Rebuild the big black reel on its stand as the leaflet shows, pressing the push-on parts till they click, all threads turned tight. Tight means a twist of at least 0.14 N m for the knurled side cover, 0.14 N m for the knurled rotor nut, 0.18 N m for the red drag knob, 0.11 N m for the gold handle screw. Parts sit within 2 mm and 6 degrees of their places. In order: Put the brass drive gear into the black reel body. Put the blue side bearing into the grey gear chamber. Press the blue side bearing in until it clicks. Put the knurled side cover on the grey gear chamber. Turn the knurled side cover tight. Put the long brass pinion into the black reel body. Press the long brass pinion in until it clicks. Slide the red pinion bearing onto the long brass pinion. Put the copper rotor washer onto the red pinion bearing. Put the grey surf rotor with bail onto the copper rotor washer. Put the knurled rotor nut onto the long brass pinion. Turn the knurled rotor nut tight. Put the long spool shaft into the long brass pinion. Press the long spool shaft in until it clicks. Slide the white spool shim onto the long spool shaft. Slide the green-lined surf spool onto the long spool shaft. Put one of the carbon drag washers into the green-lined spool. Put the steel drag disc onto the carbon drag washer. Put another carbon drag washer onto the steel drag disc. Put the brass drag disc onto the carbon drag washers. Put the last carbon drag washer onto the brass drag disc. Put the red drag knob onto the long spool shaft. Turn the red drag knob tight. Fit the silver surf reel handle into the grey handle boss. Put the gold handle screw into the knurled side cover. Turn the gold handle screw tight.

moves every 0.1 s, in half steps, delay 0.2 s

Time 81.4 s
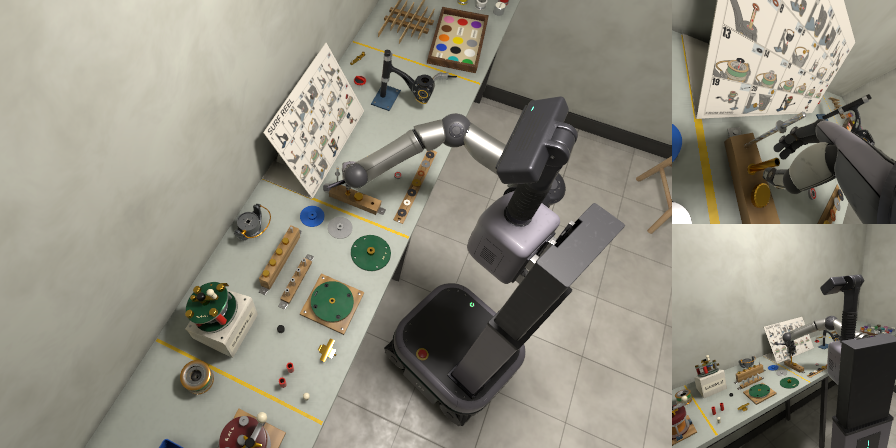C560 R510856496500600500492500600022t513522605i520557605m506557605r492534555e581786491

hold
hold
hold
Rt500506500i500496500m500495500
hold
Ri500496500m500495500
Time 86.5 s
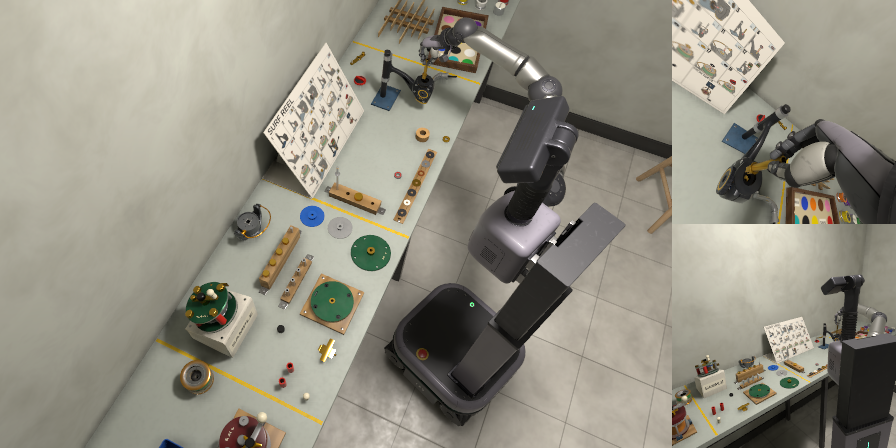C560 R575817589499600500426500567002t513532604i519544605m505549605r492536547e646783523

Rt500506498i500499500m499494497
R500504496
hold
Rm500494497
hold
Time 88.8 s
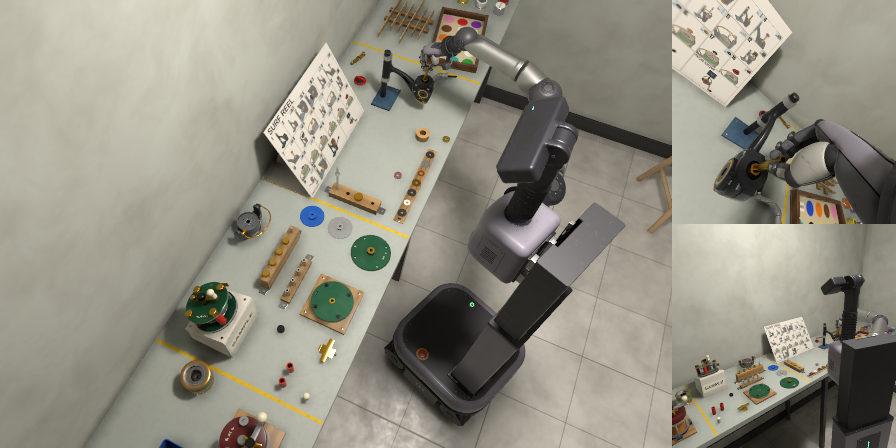C560 R576827591497600502424497565002t513531604i520545605m505548605r492536547e648787524

R499512497t501516493i499494497m499490495r499500500
R499508497t500504499i499499500m500496499r500500499
Rt498494501i501505502m502501500
Rt498492502i501507502m502502500
Rt499493501i501507502m501502499
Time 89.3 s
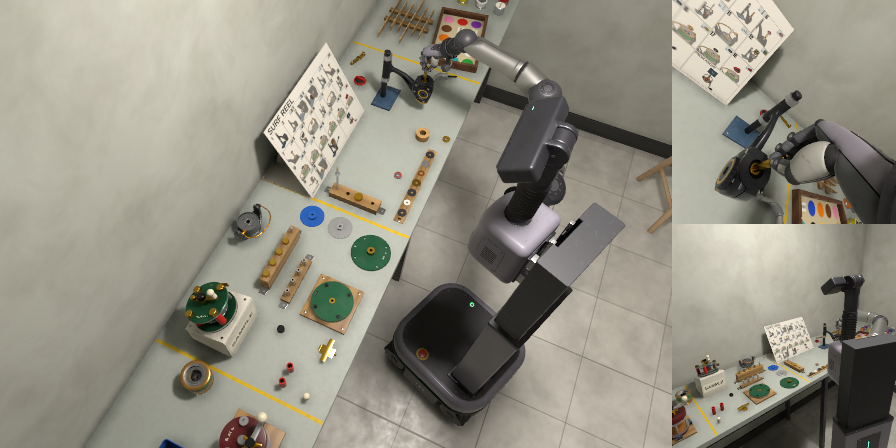C560 R576829592497600502424496565000t514535603i519541603m503550606r491536547e649788524

Ri501507501m501501499
Ri500507501m501500499
Ri500507501m501499499
Ri500508502
Ri500508502m501497498
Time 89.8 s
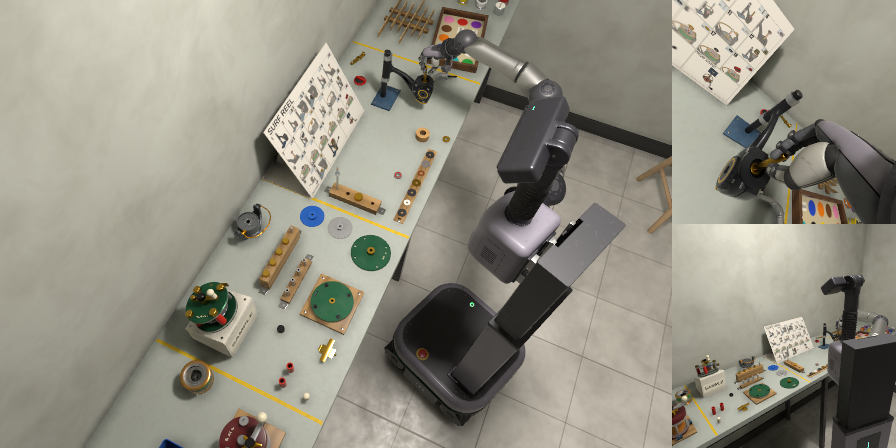C560 R576829591497600502424497565009t513528604i519545603m504555606r492536547e649788524

Rt500499500i500505501m500498499r500499502
R501486498499500497500i500501500r500499504
R502474496497500496500t500498500i501500500m500500501r500499504e494498499
R502464496498500495500m500501501r500499505
R502464496497500496500r500499504
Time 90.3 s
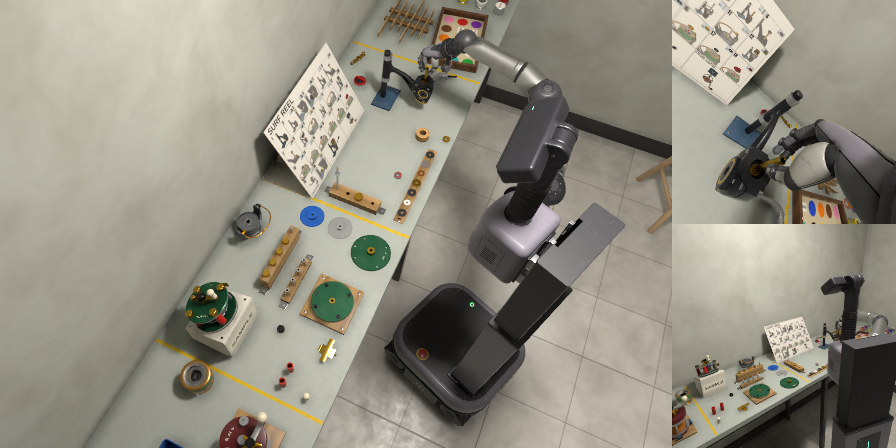C560 R576829592497600502424497565013t513527604i519553605m505552604r492535549e648788524

R501474498r500499504
Rr500500502
hold
Rt500503500i500496500m500496500
Rt500504500i500495500m500495500
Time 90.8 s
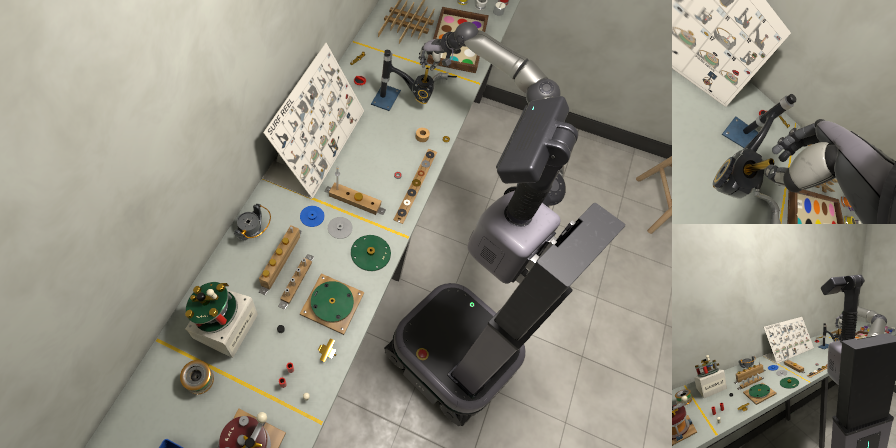C560 R577824591499600500424499565014t513526604i520553605m505553605r492533555e647787524

R500498496501500498500i500495500m500495500
Rt500504500m500496500
Rt500502499m500498499
Rt501513496i498493498m500493497r500500499
Rt500502499i499498499m500498499r500500501
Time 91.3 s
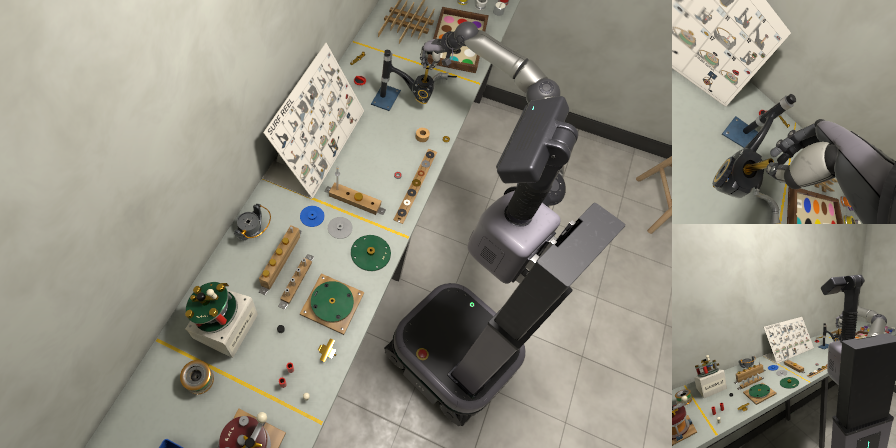C560 R577824591500600500424500565005t513530604i520548605m505548605r492534555e647786524

Rt501511496i499494497m500494497r500500499
Rt499496502i501502501m500503502r500500501
Rt500503500i500498500m500499500r500500499
Rt500497501i500500501m500501501r500500497
Rt500497501i500502500m500502500r500500501
Rm500503501
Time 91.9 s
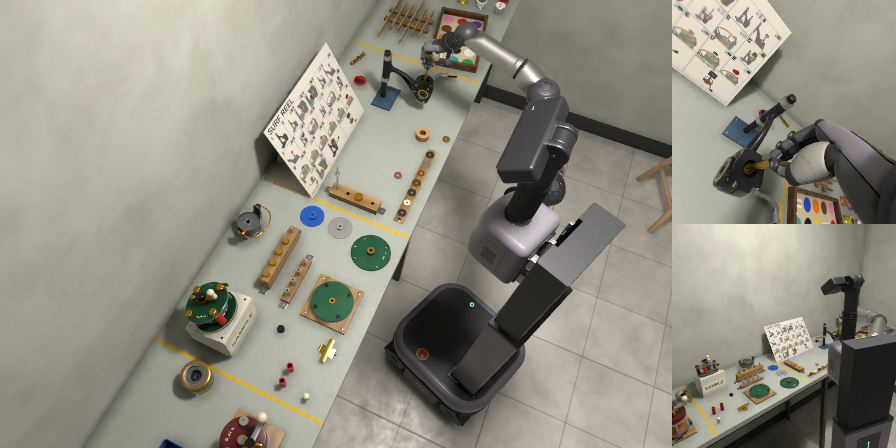C560 R577824591500600500424500565000t513535603i520544605m505544604r492534555e647786524

R501502498m500502501r500500502
R500512500
R500522500
R499530497
R499532497
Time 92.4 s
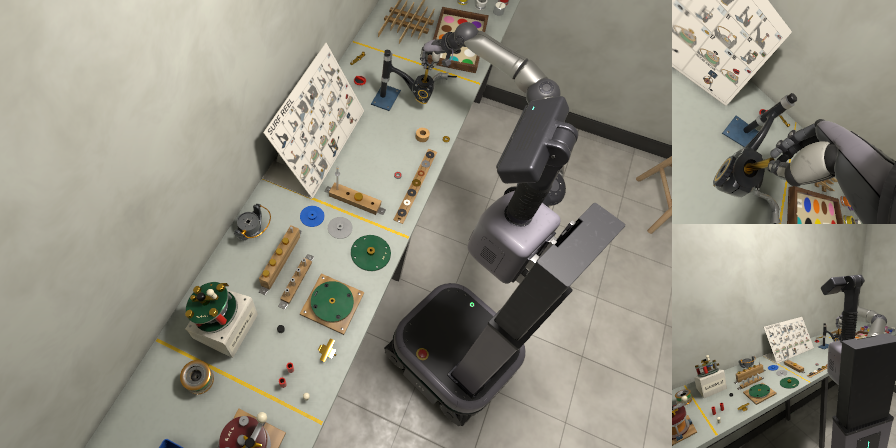C560 R577825591500600500424500565002t513532604i520547605m505547605r492534555e647786524

R501536498m500503502
R502538501t500501500
Rt501507498i500498499m500502501r500500499
Rt502512496i499495498m500499500r500500497
Rt502518492i498492497m500496500
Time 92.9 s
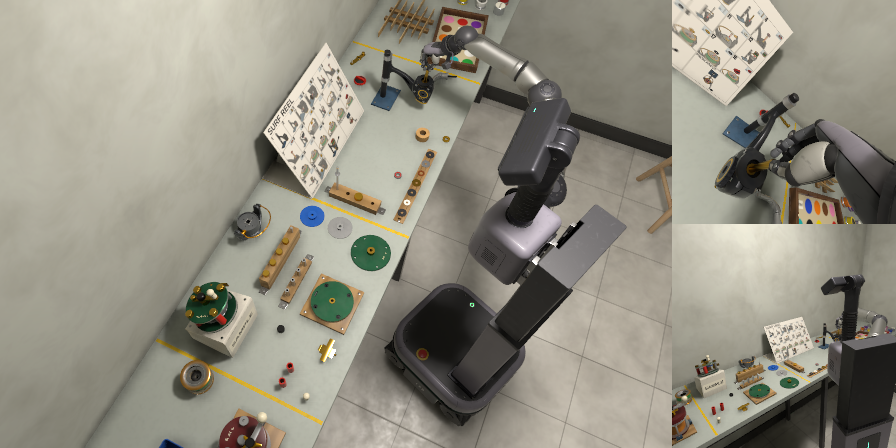C560 R576826591499600502424498565000t512533604i520547605m505543602r492534555e647787524

Rt503519490i498491496m500493498
Rr500500498
R501530503t503518491r500500498
R498512504t502510496i500499500m500499501r500500499
R498494504t500498501i501506502m500505503r500500502
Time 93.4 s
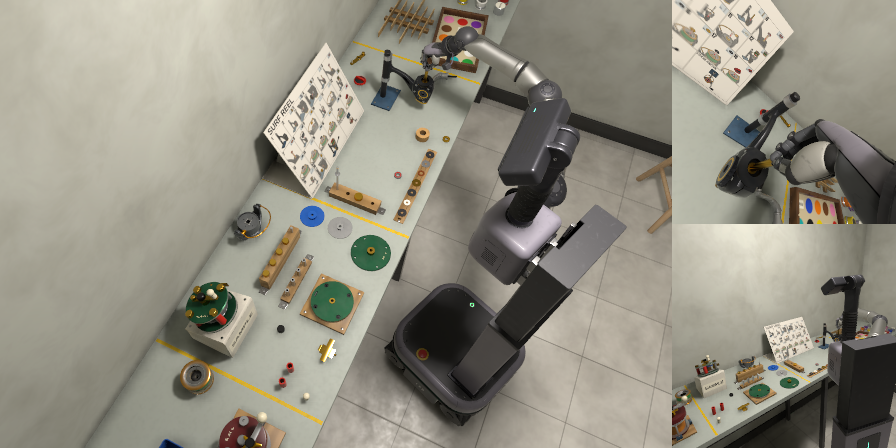C560 R577826591499600502424498565000t513539601i518540602m505541600r492534552e647788524

R498478504t500489503i501511503m500510505r500500504
R498464504t499488503i502512503r500500504
R500466500i501509502
Ri500503501
R500488496m500501500
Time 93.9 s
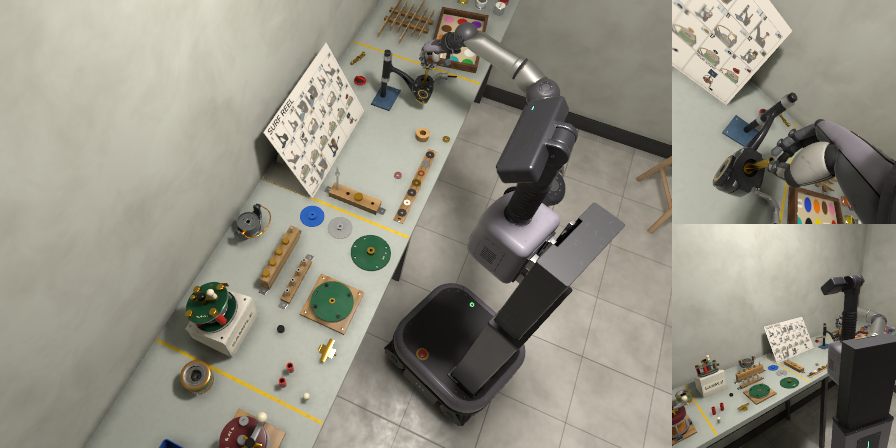C560 R577824592500600500424500565007t513530604i520551605m505550605r492534555e647786524

Ri500499500
hold
hold
Rt500499500i500501500
Rt500491501i499511502m499494495
Rt500478502i498524502m499485479
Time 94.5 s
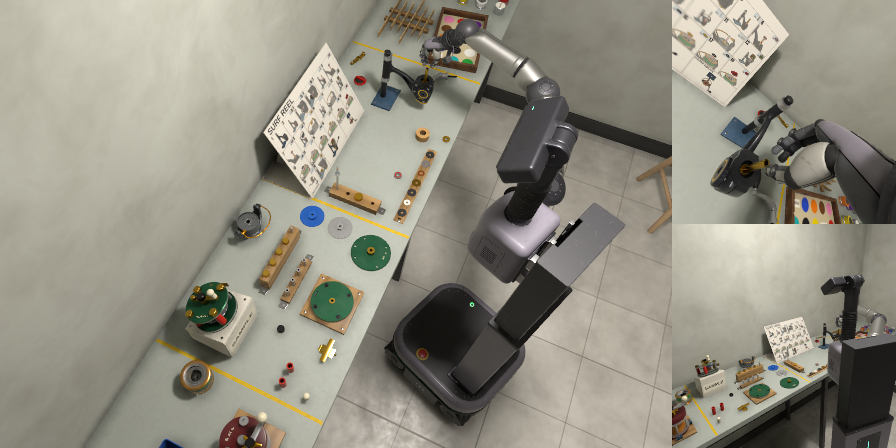C560 R577821592500600500424500565012t512527605i520552606m505551605r492534555e646785524

Rt500468500i496531499m500487467
Rt501470497i494526496m501493469
Rm501500478
Rt500491498i496507498m500500489
hold
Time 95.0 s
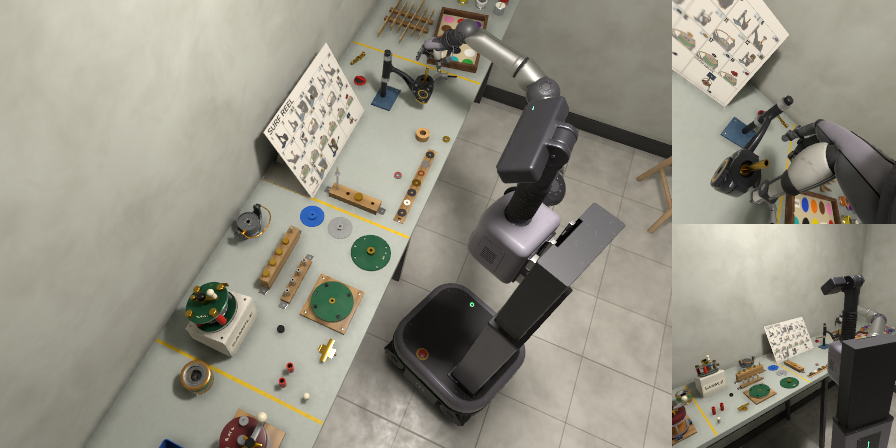C560 R577821592500600500424500565053t513495605i515585605m505537571r492534555e646785524

Rm500499498
hold
R496504489499502502500t500507501i500490499
R493512478499508502500t500511498i500488497
R486526457498516504500t500514493i500485490
R478540433497526505500t500513488i500488488e542500492
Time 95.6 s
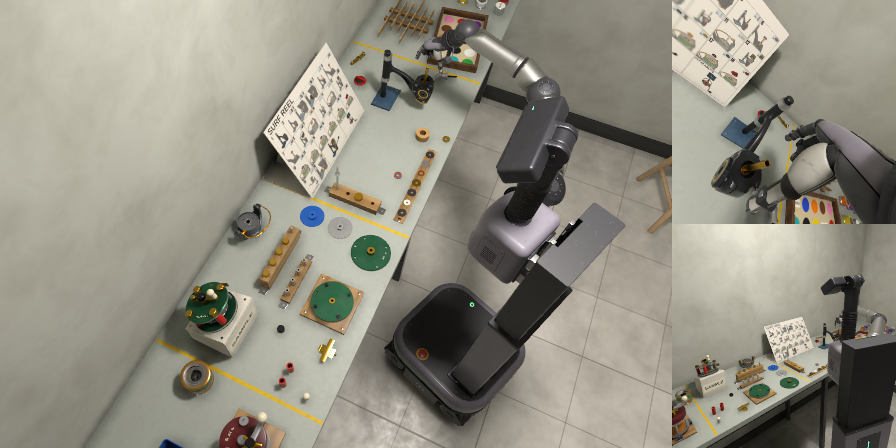C560 R576822591500600500425500566050t513496604i513580604m505536563r492534555e647785523

R473554412498534508500t500511489i500490491e544502493
R467564398498540508500t500509494i500495497e538502492
R466570391497544510500t500505499i501497499m500500499r500500499e525502495
R463572387497546510500t500499499i501497499r499500500
R463574387497546510500t500502498i500498499r500500501
